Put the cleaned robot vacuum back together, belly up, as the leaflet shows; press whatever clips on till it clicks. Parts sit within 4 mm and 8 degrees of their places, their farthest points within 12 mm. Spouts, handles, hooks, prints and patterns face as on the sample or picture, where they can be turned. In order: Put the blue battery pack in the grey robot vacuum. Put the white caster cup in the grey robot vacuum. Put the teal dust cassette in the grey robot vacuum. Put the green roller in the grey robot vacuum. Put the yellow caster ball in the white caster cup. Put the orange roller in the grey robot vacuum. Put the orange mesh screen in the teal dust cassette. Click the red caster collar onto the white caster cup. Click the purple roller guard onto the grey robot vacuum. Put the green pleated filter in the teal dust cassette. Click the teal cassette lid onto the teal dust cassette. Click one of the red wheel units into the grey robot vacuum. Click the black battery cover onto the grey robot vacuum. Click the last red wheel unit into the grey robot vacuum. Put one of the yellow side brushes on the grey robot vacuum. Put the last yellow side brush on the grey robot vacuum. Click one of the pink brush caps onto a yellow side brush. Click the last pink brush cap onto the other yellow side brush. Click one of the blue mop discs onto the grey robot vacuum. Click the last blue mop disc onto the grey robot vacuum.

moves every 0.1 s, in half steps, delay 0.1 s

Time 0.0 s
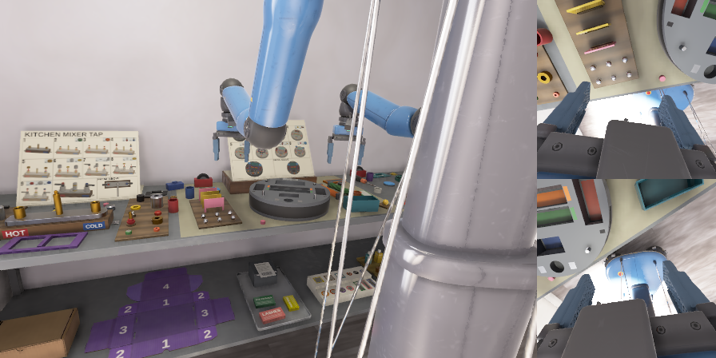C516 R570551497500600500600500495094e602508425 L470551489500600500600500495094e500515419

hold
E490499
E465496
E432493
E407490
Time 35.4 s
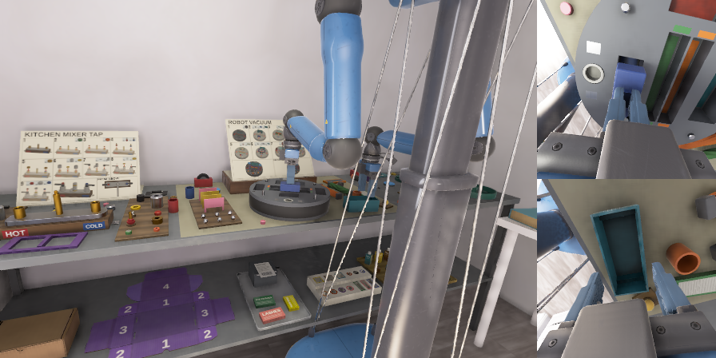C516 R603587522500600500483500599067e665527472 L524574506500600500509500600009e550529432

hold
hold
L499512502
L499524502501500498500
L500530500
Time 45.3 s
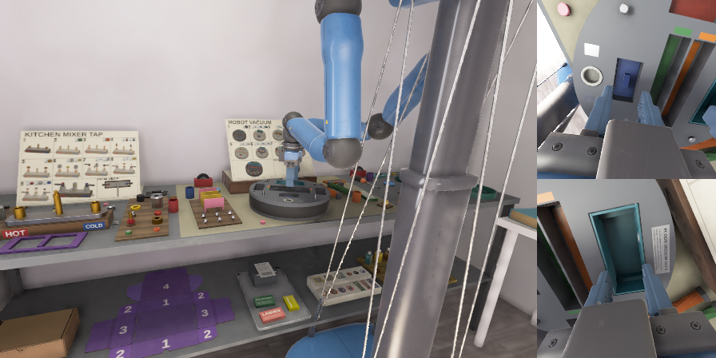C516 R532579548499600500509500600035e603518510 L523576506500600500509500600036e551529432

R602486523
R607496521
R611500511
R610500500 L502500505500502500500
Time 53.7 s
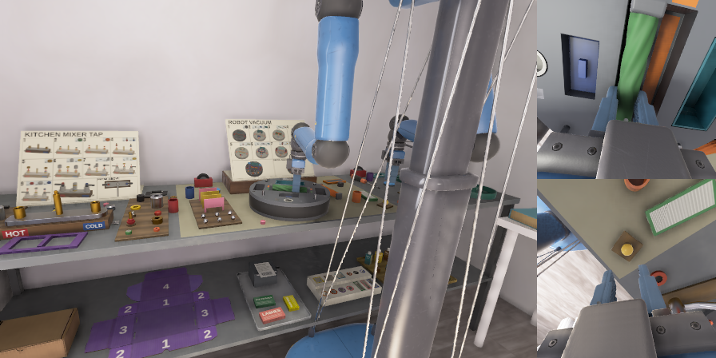C516 R630575532500600501509499600033e656525456 L531586521497600500509500600025e545531442

hold
hold
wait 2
R499534502500496500500 L501468503500508500503
R497568503498494499500 L507442511500518500500
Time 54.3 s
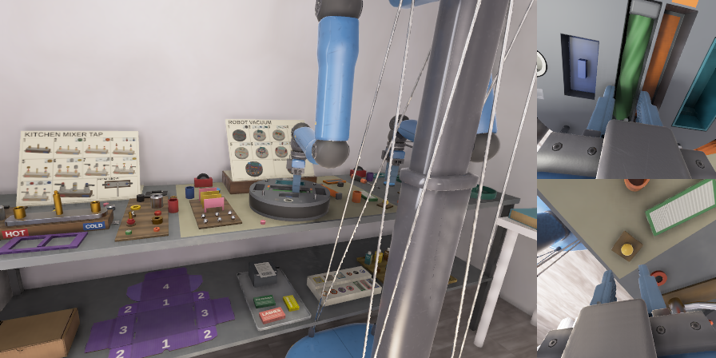C516 R630575532500600501509499600033e656525456 L531586521497600500509500600032e545531442

R497574501498494499500 L519446536498526499500
R499562502 L531466562498532499500
R499538502 L539482577498536499500
L544494581499536497500
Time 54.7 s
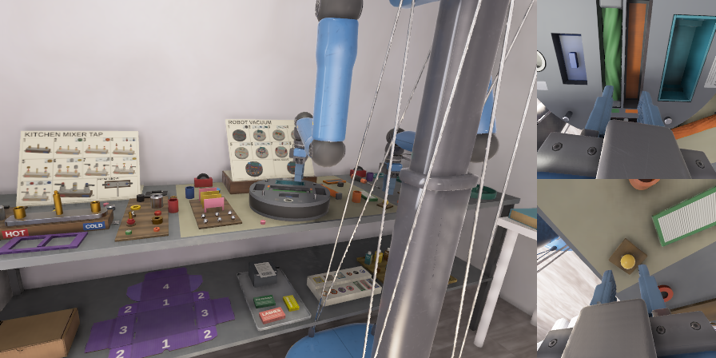C516 R629590532500600500505500600033e656525458 L535576528497600500527500596035e543531450

L549498577499536497500
L556500570499536497500
L562500564501536498500
L569498556501536498500
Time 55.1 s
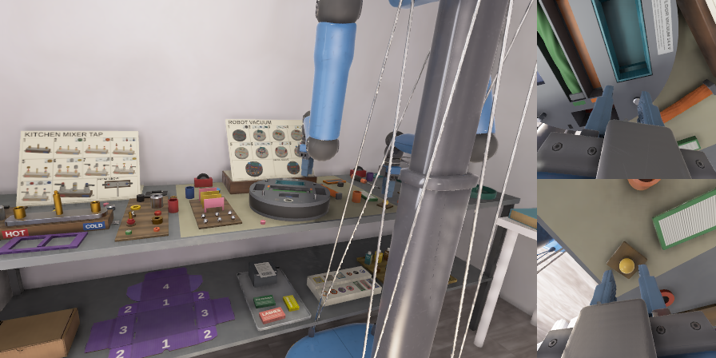C516 R629591533500600500505500600033e656525458 L546575545499600499553501585035e543530467

L577498546501536498500
L584500540501536498500
L584504533501536498500
L581512528501536498500
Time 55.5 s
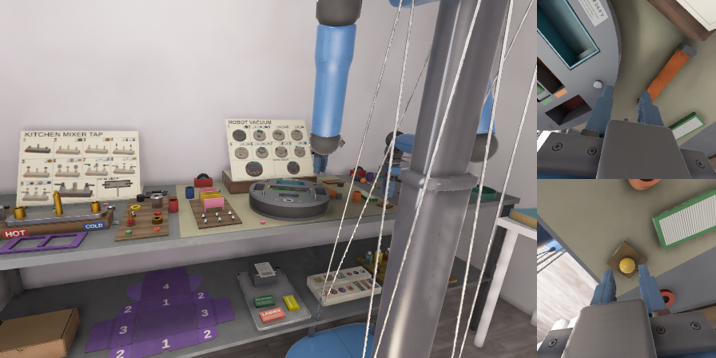C516 R629591533500600500505500600033e656525458 L565575557499600500576501565035e549527481

L567536521501536498500
L546562514501532498500
L523572508501520498500
L506564502
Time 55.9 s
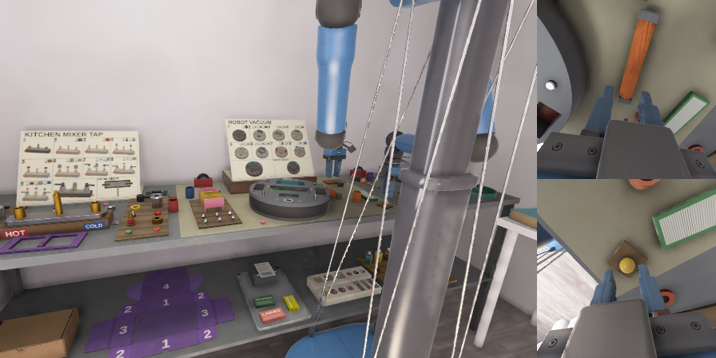C516 R629591532500600500505500600033e656525458 L577583561500600500589500545035e553525485

L498538499
hold
hold
hold
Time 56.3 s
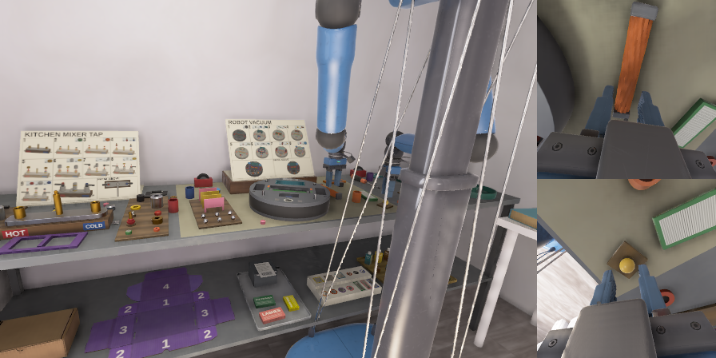C516 R629591533500600500505500600033e656525458 L578592561500600500590500543035e553525486

R502512501 L501512498
R501524503502500501500 L503526499
R499528502 L503530499500502500500
R500526500 L500526500
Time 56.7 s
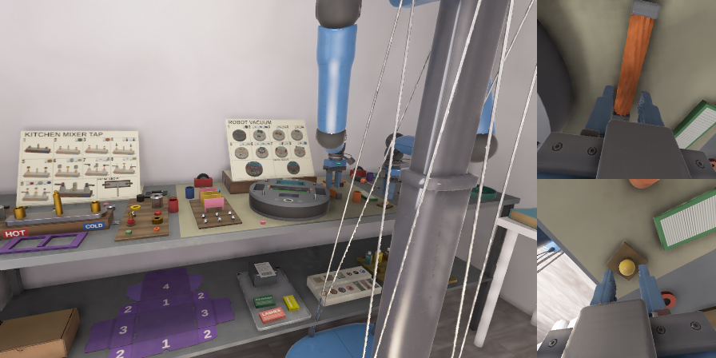C516 R629595533500600500506500600033e655525458 L578596561500600500590500543035e554524486

R500524500 L500524500
R500520500 L500522500
R500512500 L500512500
hold
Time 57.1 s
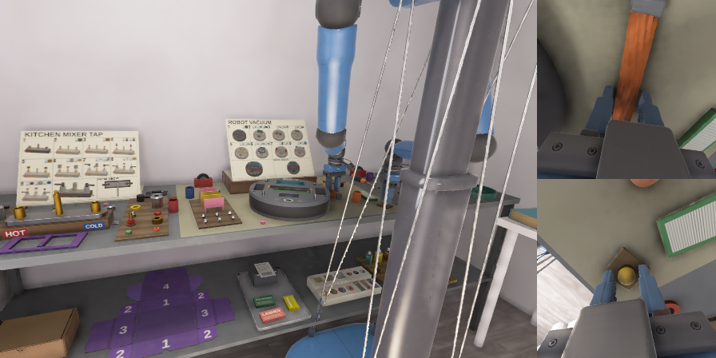C516 R629599533500600500505500600033e655526458 L578600561500600500591500542035e554524487

hold
R500498500500500500479 L501500498500500500479
hold
hold
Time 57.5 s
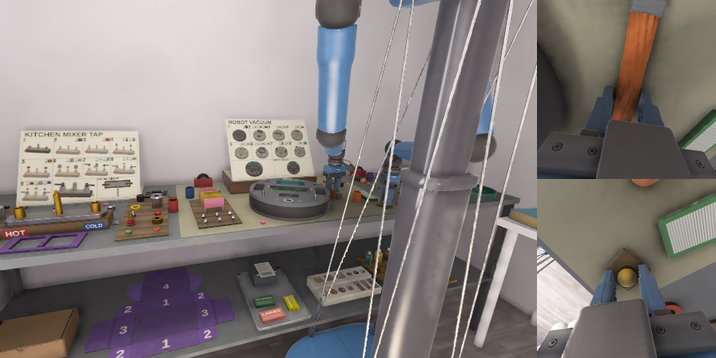C516 R629600533500600500505500600033e655526458 L578601561500600500591500542035e554524487

hold
hold
hold
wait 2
R500466500 L500466500
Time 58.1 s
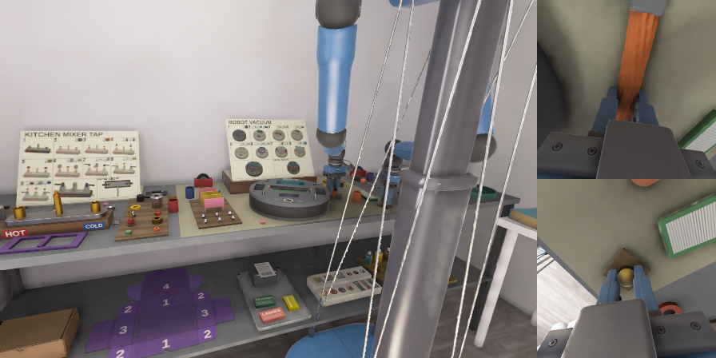C516 R629600533500600500505500600021e655526458 L578601561500600500591500542025e554524487

R500430500 L500432500
R499406497 L500410500
R493396495 L497404497499496502500
R480394491 L490408492499484502500
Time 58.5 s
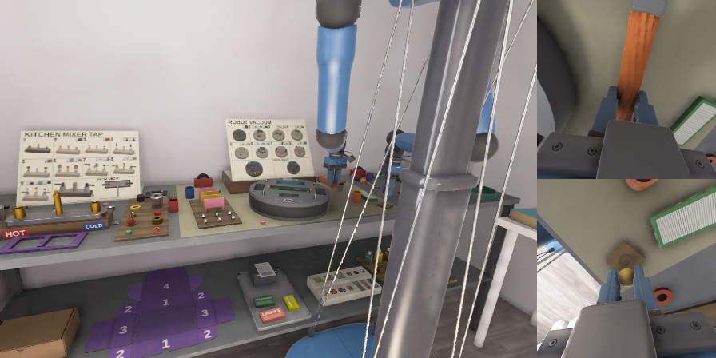C516 R629584533500600501505499600021e656525457 L578586561500600500591499542025e553525485

R469400485 L480420485500472500500
R462420482500500500500 L462436474500466500500
R461444484501500503500 L447450464500464500500
R474468491503500503500 L440462460502464501500
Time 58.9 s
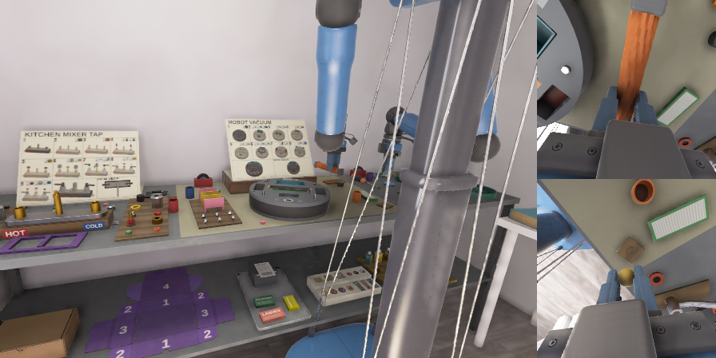C516 R622565530500600502505498600021e660526462 L572570557500600501580499560025e550527480

L436472459504464499500
R499498497 L435482456507466498500
R501500498 L435488456507466498500
L433498455503464499500
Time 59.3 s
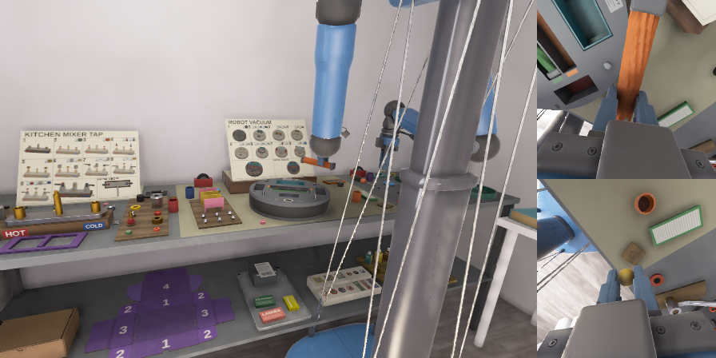C516 R620562529499600503506497600021e661526462 L560564549501600504563496577025e546529471

L433508455498464499500
L436520454496466501500
L437526455493466502500
L439530457493466502500
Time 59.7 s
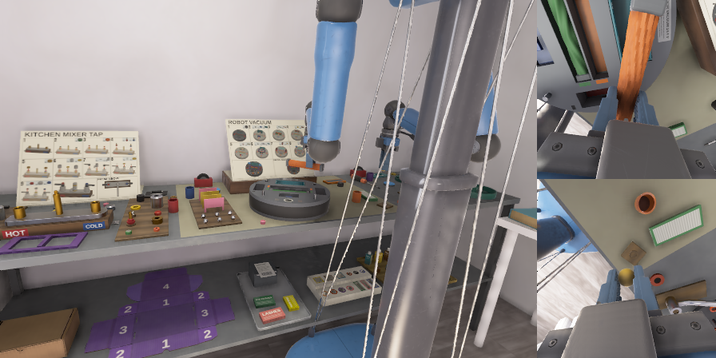C516 R620562529499600503505497600021e661526462 L545566539501600504540496591025e543531460

L442534461494466500500
L457544470496468501500
L476548483499474502500
L490532492499486502500
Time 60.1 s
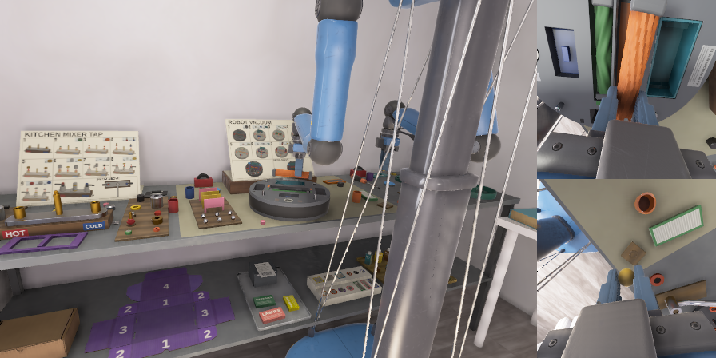C516 R620562529499600503505497600021e661526462 L533574530500600500516500599025e543531453

L497510497500494500500
L500500500
hold
L502502501
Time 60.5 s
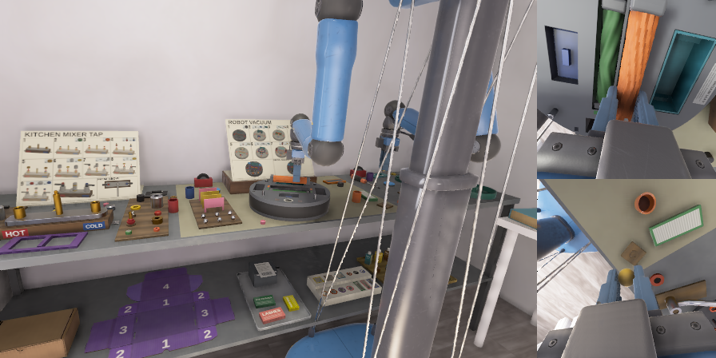C516 R620562529499600503505497600021e661526462 L532578529500600500509500600025e543531451

L502512501501502503500
L502522501501502504500
L500526500501502503500
L500524500
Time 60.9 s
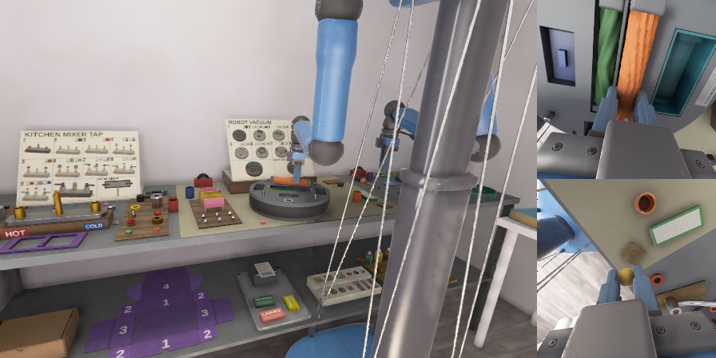C516 R620562529499600503505497600021e661526462 L532581530498600500510500600025e543531451

L500520500
L500516500
L500510500
hold
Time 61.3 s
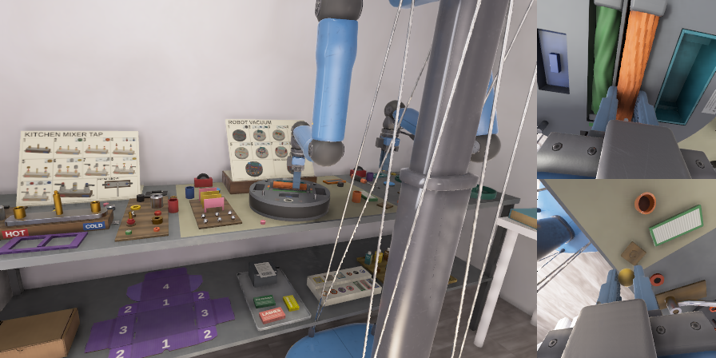C516 R620562529499600503505497600021e661526462 L532586530498600501510500599025e543531450

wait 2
L500500500500500500510
L500500500500500500507
L500500500
hold
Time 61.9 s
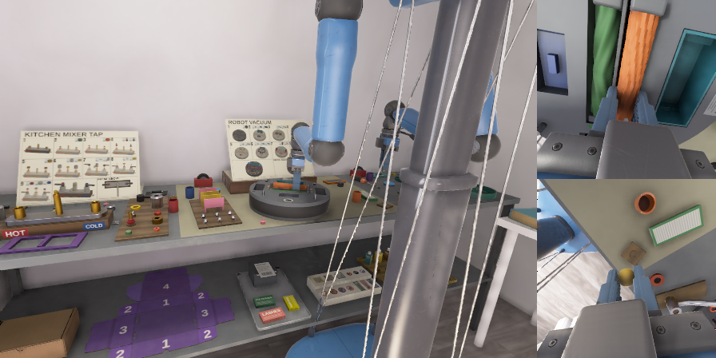C516 R620562529499600503505497600021e661526462 L532586530498600501510500599035e543531450

hold
hold
hold
hold
L502470501500496500527
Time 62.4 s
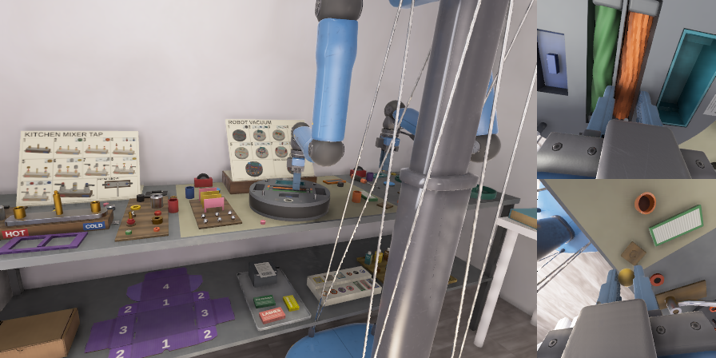C516 R620562529499600503505497600021e661526462 L532586530498600501510500599032e543531450

L508442507500490500500
L528438529500486500500
L548450551500480500500
L562464566500478500500
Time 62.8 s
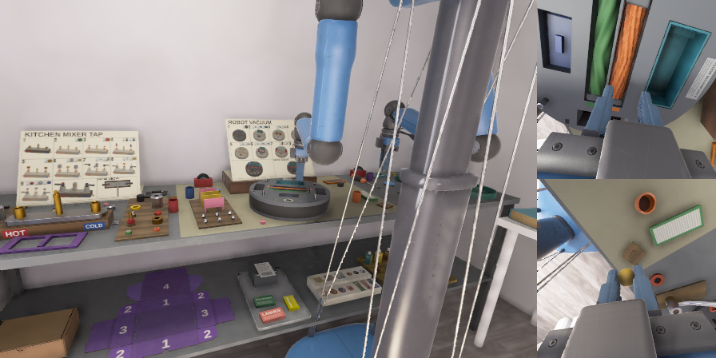C516 R620562529499600503505497600021e661526462 L538574535498600501499499600050e543531457

L566476572499478497500
L567480574499478497500
L568482572501478498500
L567482570501478498500
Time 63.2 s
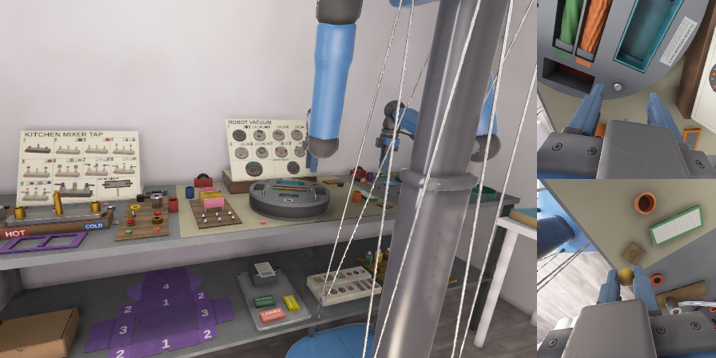C516 R620562529499600503505497600021e661526462 L551570550499600500484500599059e544530470

L567480570501478498500
L566480572501478498500
L565482569501478498500
L555484560503482499500
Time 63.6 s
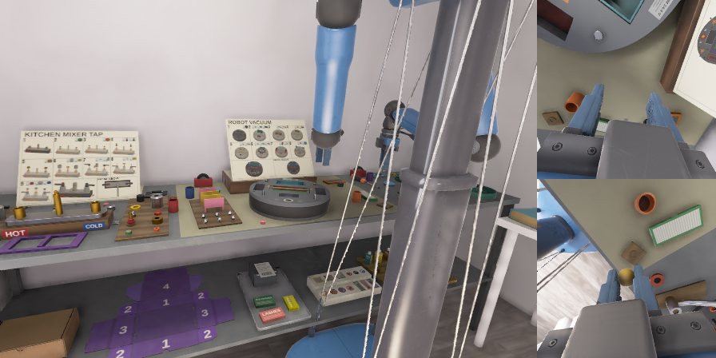C516 R620562529499600503505497600021e661526462 L567566567499600499466500594059e551523491

L542486544503488499500
L524492523500494500500
L506496506500498500500
hold
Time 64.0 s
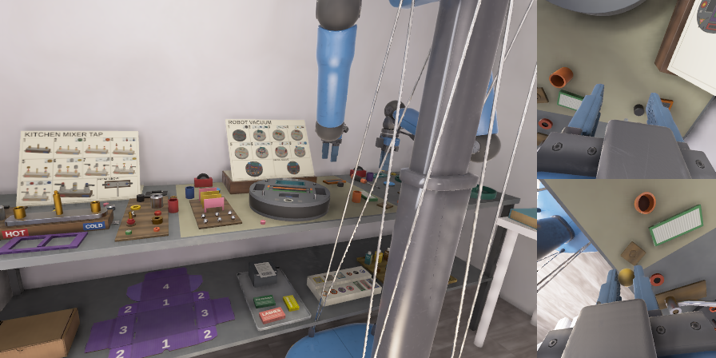C516 R620562529499600503505497600021e661526462 L573564573499600500460500592059e554519497

hold
hold
hold
B502497500
B507488500
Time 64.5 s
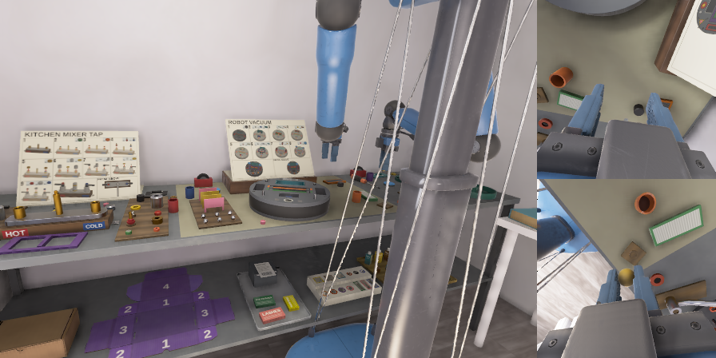C516 R620562529499600503505497600021e661526462 L573564573500600500460500592059e554519497

B514475500
B520462500
R509504510497500501500 B525454500
B527449500
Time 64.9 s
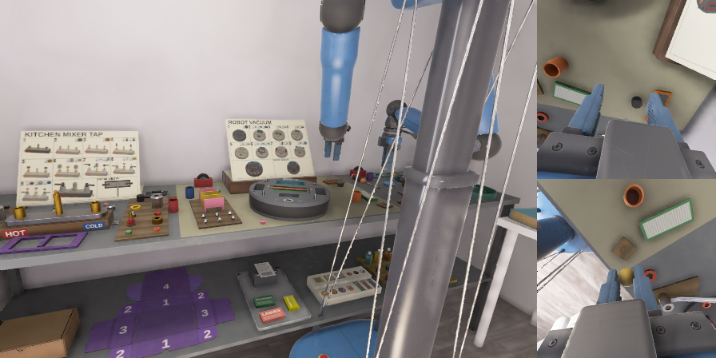C516 R626562536499600503505497600021e668526470 L579563580500600501460499592059e561519505

B526451500
B523457500
B518466500
B512478500
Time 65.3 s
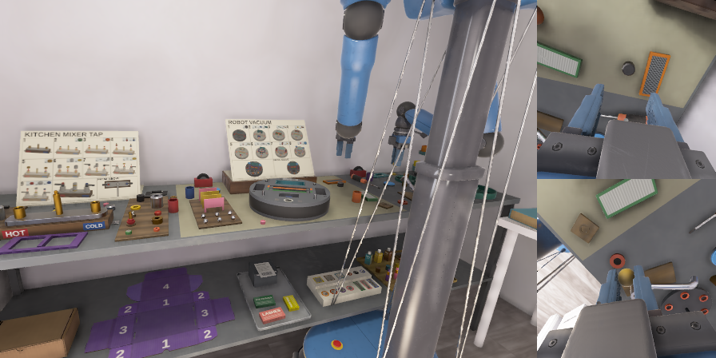C516 R645563556498600502505498600021e685526488 L598564600499600500460500592059e578519523

B505491500
hold
hold
R497498497
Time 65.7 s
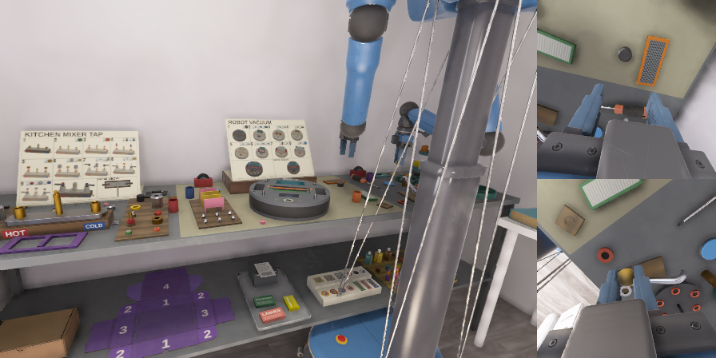C516 R649562560498600502505498600021e689526493 L602564605499600500460500592059e582519528

hold
hold
L503502503 B500500500
R500510500e500510500 L500510500e500510500
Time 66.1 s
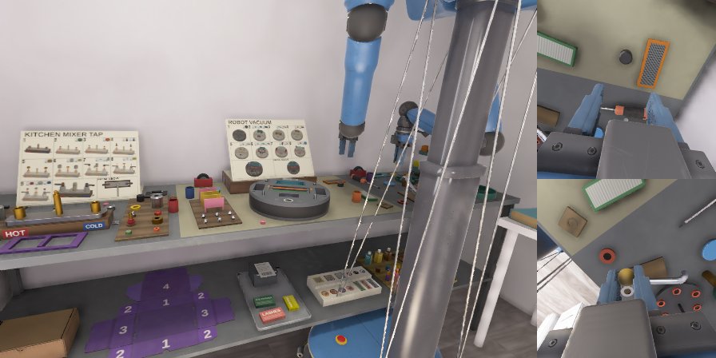C516 R648562560499600502505498600021e689526493 L601564604500600500460500592059e582519528

R497524497e500526500 L497524497e500526500
R497536497e500538500 L497538497e500538500
R500542500e500540500 L500542500e500542500
R502540501e500542500 L501538503e500540500
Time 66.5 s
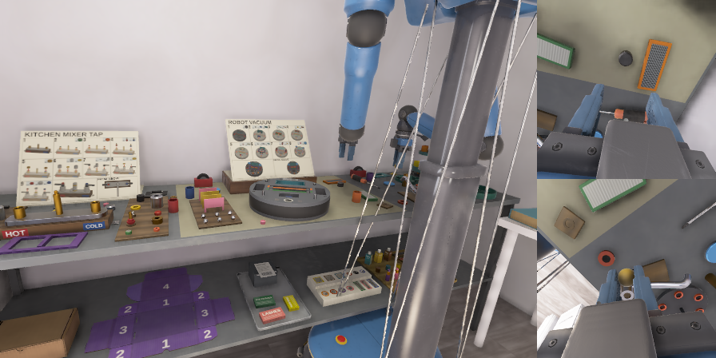C516 R648567559499600502505498600021e689531493 L601569604500600500460500592059e582524527

R502528501e500532500 L501528503e500532500
hold
L501500498
hold
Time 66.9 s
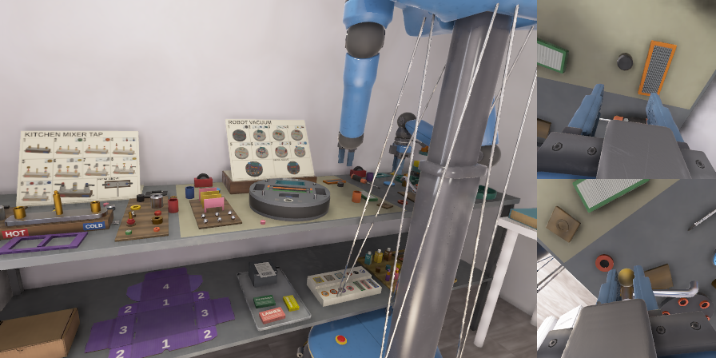C516 R648573560499600502505498600021e689537493 L601575604499600500460500592059e582531527

hold
L500500500
R491500497 L497500509
R459500484 L488502534
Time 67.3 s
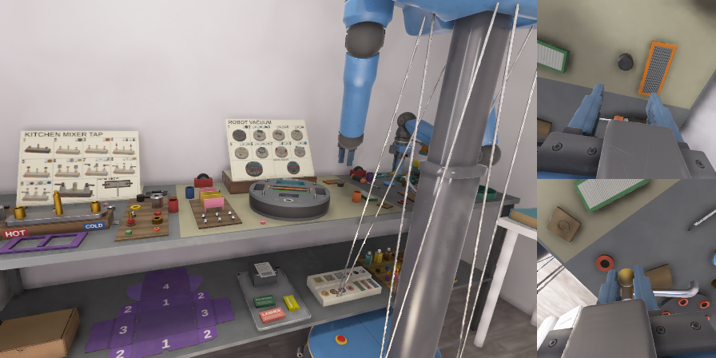C516 R648573559499600502506498600021e689537493 L601575604500600500460500592059e582530528

R426500470501500503500 L479508554
R408500461502500507500 L474528561500498500500
R402498459 L479552554
R413498463498500506500 L486572533
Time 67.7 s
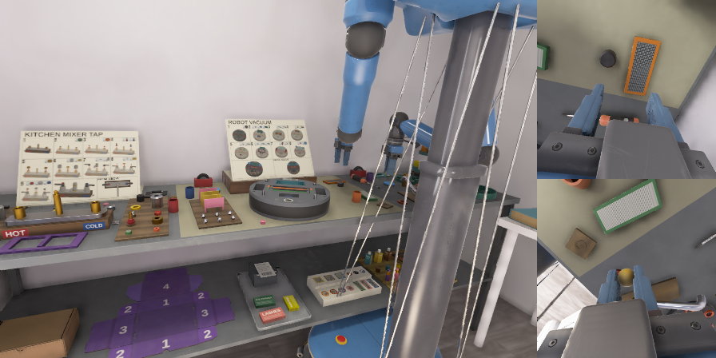C516 R634573554497600504505496600021e693538501 L597578614499600500460500592059e582525536

R435498473498500506500 L493580513501500498500
R467498484 L500570500
L501548496
R501500498 L503524499
